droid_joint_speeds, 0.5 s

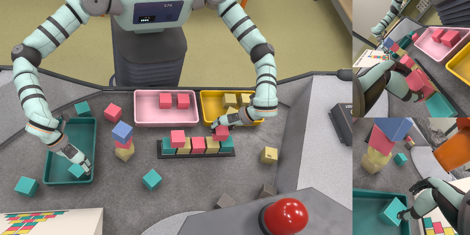R joints 50 66 -26 79 108 -71 -12, 622 -362 102, 0 0 -100, 75 67 0, 57, tips 13 5 105, 18 74 106, 3 74 105. L joints 73 45 -37 71 131 -104 -34, 601 155 137, -1 -1 -100, 16 99 -1, 45, tips 13 -10 105, 18 -68 105, 3 -68 105. Torso joints 125. Base. Camera 1037 -256 1031, -49 24 -84, 25 96 13

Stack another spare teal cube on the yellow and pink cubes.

[-0.09, 0.01, 0.03, -0.02, 0.00, 0.06, -0.07, 0.29, 0.000, 0.000, 0.000, 0.000, 0.000, 0.000, 0.000, 0.000, 0.000, 0.05, -0.02, 0.01, -0.18, 0.03, -0.07, -0.09, 0.63, 0.000, -0.001, -0.002, 0.000, 0.000, 0.000, 0.000, 0.000, 0.000, 0.000, 0.000, 0.000, 0.000]
